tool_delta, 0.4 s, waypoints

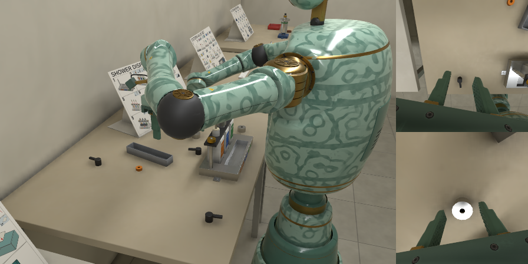R -8 698 1404, -1 100 -1, 74 1 67, 58. L -99 460 920, 0 100 0, 52 0 86, 39. Base. Camera 730, 0 45 89, 100 0 0

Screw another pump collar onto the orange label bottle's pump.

R500499518 L500500500 B500500500
